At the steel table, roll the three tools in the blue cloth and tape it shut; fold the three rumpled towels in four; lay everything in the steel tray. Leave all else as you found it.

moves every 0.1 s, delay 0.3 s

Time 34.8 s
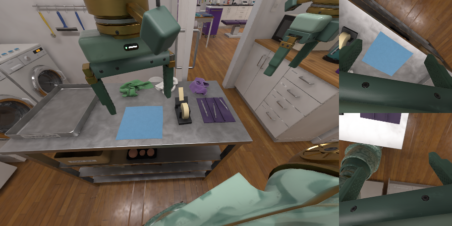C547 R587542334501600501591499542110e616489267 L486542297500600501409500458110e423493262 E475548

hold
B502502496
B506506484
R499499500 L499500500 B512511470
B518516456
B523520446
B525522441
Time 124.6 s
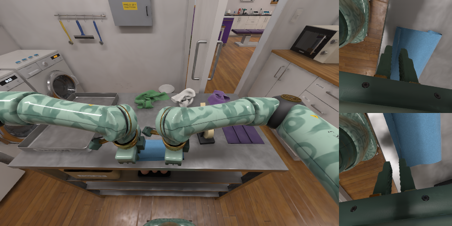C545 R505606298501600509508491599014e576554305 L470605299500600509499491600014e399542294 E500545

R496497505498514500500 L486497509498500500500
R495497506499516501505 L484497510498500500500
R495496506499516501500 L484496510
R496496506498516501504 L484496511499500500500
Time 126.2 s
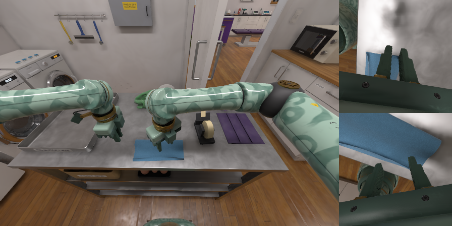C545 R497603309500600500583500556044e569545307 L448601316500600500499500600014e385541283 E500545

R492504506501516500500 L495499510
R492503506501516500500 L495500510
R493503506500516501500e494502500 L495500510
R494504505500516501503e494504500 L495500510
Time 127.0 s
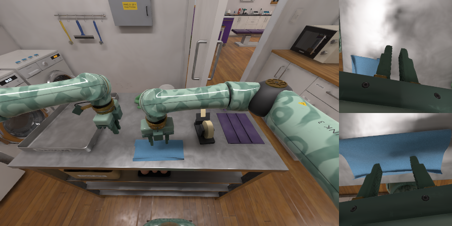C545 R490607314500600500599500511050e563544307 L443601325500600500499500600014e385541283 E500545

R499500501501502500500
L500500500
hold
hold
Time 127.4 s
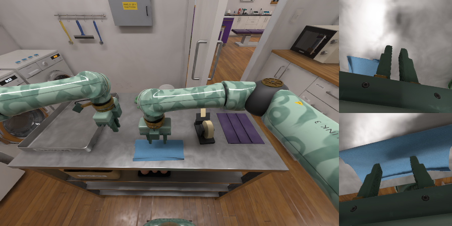C545 R489608315500600500600500499050e560544307 L442601327500600500499500600014e386542283 E500545

R501501500
R501503500
R500506500
R500509501
R500510502499500501500
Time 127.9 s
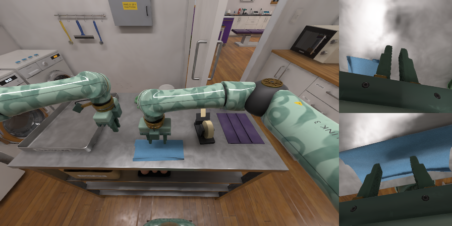C545 R489609315500600500600500499050e560544307 L442601327500600500499500600014e386542283 E500545

R500510502
R500507501
R500504500
hold
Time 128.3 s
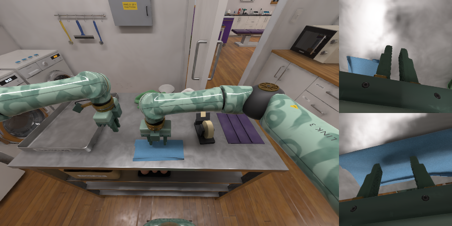C545 R489613316499600499600501499050e560547307 L442601327500600500499500600014e386542283 E500545

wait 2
R500500499
R500501499
R500502500
R500502500
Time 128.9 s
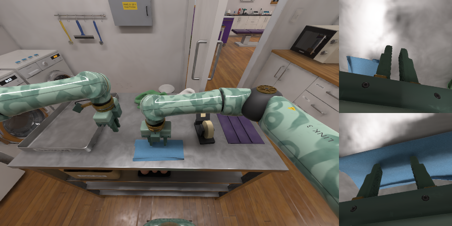C545 R489614316499600499600501499050e560548307 L442601327500600500499500600014e386542283 E500545

R500503499
R500503499501500499500
R500503500
R500502500
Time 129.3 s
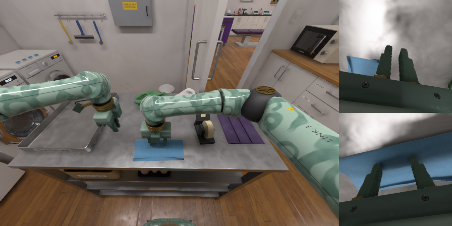C545 R489615316499600499600501499050e560549307 L442601327500600500499500600014e386542283 E500545

R500502500
R500500500
R500499499
hold
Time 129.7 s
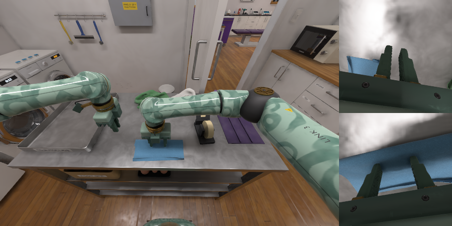C545 R489617316500600500600500499050e560549307 L442601327500600500499500600014e386542283 E500545

hold
hold
hold
hold
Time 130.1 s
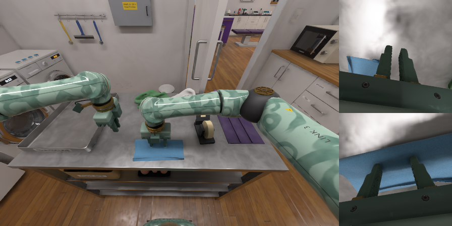C545 R489616316500600500600500499050e559549307 L442601327500600500499500600014e386542283 E500545

R501500500
R501501500
R500501499
hold
R500501502
R500501504
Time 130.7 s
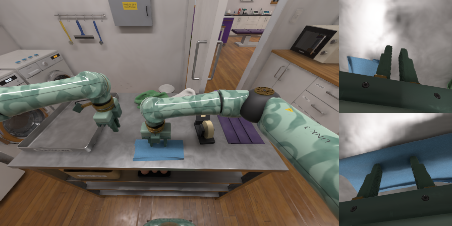C545 R489617316500600500600500499050e560549307 L442601327500600500499500600014e386542283 E500545

R500500505
R500501506
R500501507
R500501508
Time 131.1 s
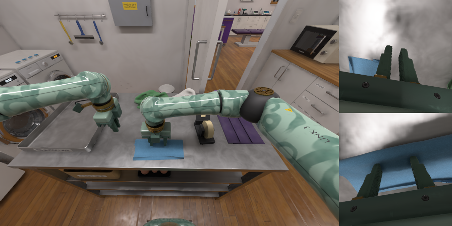C545 R489617317500600500600500499050e559549307 L442601327500600500499500600014e386542283 E500545

R500501508
R500501508
R500501509
R500501509
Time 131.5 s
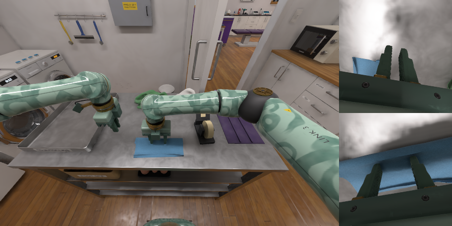C545 R489617320500600500600500499050e559550307 L442601327500600500499500600014e386542283 E500545

R500501508
R500501508
R500501508
R501501507
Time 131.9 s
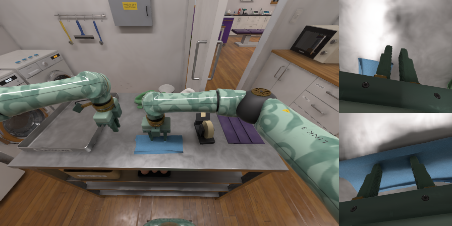C545 R488617324500600500600500499050e558550306 L442601327500600500499500600014e386542283 E500545

R501501506
R500501505
hold
hold
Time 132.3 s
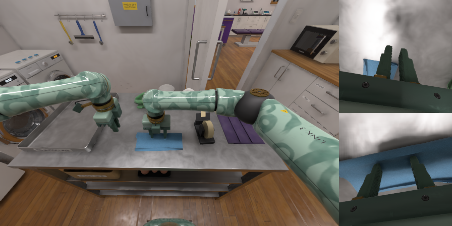C545 R488617327500600500600500499050e557550306 L442601327500600500499500600014e386542283 E500545

hold
R501499500500498500500
R501496500500497501500
R500492500501495501500
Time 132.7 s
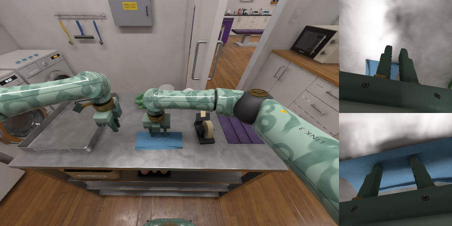C545 R488617329500600500600500499050e556550306 L442601327500600500499500600014e386542283 E500545

R500488500501492500500
R500488500500489500500
R500490500500486500500
R501494500500484500500
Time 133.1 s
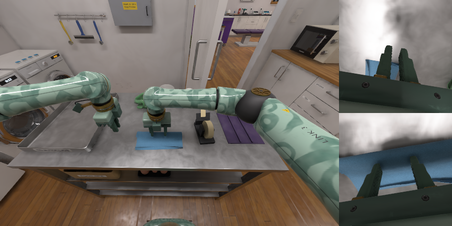C545 R489614329500600501600500505050e557550306 L442601327500600500499500600014e386542283 E500545

R500497500500483500500
R500499500500483500500
R500499500500483500500
R500499500500483500500
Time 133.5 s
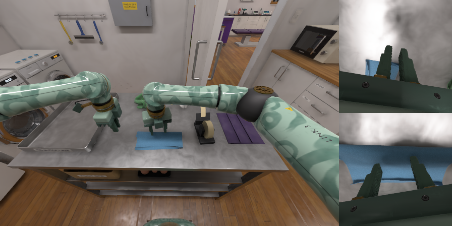C545 R489611329499600500596500527050e558549307 L442601327500600500499500600014e386542283 E500545

R500500500500483500500
R500500500501483500500
R500499500501483500500
R500499500500482500500
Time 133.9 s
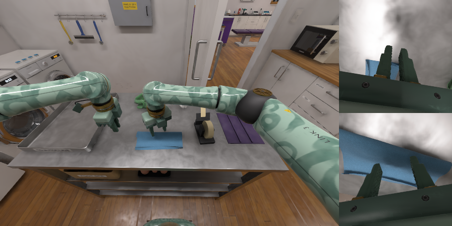C545 R489611329500600500586500552050e558550306 L442601327500600500499500600014e386542283 E500545

R500499501500482500500
R500499500500483500500
R500499500500483500500
R500499500500483500500
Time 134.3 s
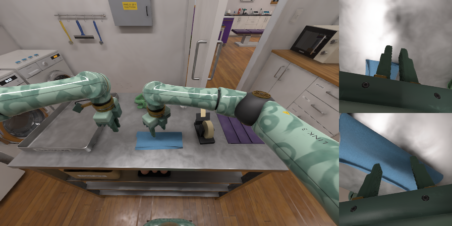C545 R489611330499600500569500573050e558552306 L442601327500600500499500600014e386542283 E500545

R500499500501483500500
R500499500501483500500
R500499500500483500500
R500500500500483500500
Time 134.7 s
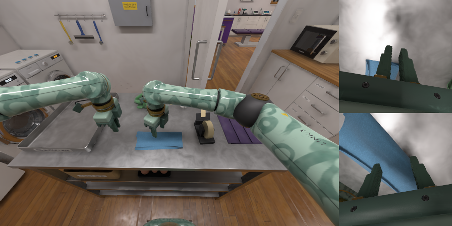C545 R489610330499600500547500588050e557553306 L442601327500600500499500600014e386542283 E500545

R500500500500483500500
R500501501500484500500
R500502500501486500500
R500505500501490500500
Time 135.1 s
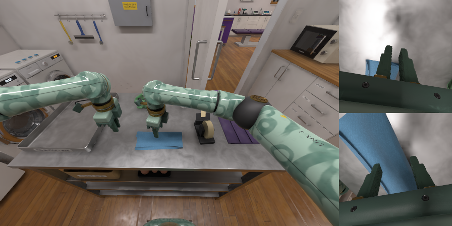C545 R489610330499600500522500597050e557555305 L442601327500600500499500600014e386542283 E500545

R500507500500493500500
R500507500
R500505499
hold
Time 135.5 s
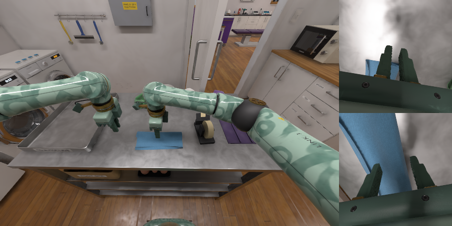C545 R489612330499600500503500600050e557557305 L442601327500600500499500600014e386542283 E500545

hold
R500500500
hold
hold
R500501500
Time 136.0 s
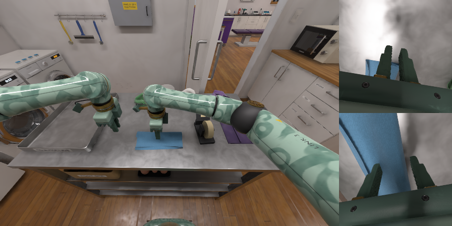C545 R489614330499600500502500600050e557559305 L442601327500600500499500600014e386542283 E500545

R500503500
R500505500
R500506500
R500507500
R500507500500501500500
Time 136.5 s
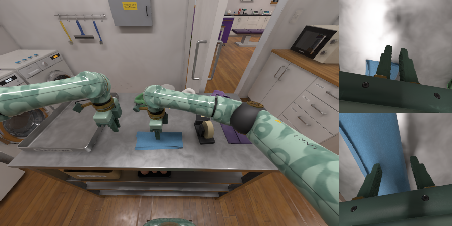C545 R488615331499600500502500600050e557559304 L442601327500600500499500600014e386542283 E500545

R500506500
R500504500
hold
hold
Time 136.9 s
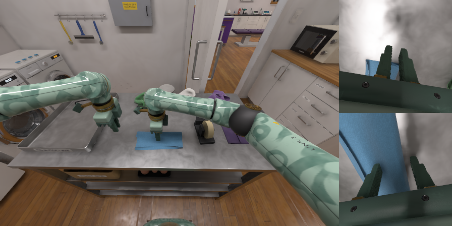C545 R488618331500600500502500600050e556561304 L442601327500600500499500600014e386542283 E500545

hold
R500499500500500499497
hold
R500500499500500500497
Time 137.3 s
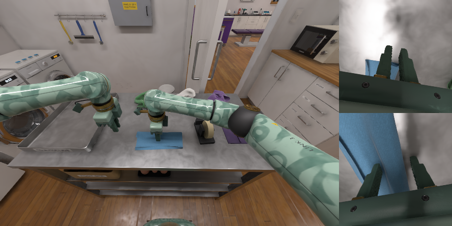C545 R488619331500600500502500600050e556562304 L442601327500600500499500600014e386542283 E500545

hold
R501499500500500500497
hold
R500500500500500500497
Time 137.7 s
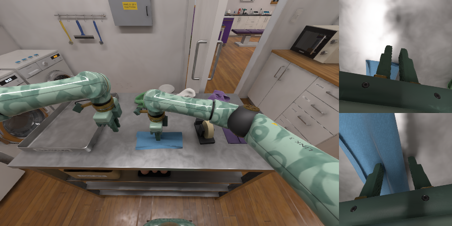C545 R488619331500600500502500600044e556562304 L442601327500600500499500600014e386542283 E500545

hold
R500500499500500500497
hold
R500499500500500500497
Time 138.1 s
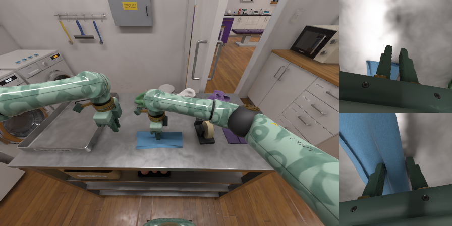C545 R488619331500600500502500600038e556562304 L442601327500600500499500600014e386542283 E500545

hold
R500499499501500500497
hold
R500500500500500500497
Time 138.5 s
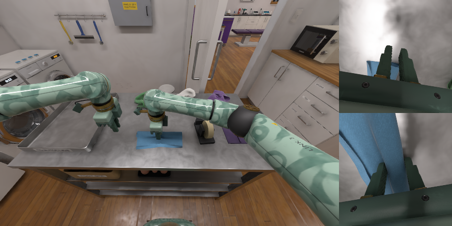C545 R488619331500600500502500600032e556562304 L442601327500600500499500600014e386542283 E500545

R500500500
hold
hold
R501499500
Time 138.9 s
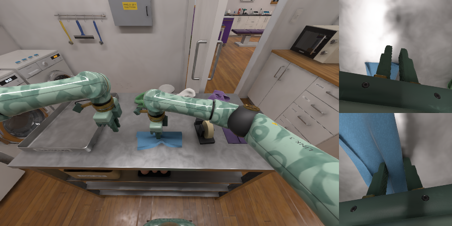C545 R488619331500600500502500600028e556562304 L442601327500600500499500600014e386542283 E500545

R501498500
R500495500
R500493500500500500497
R500491500
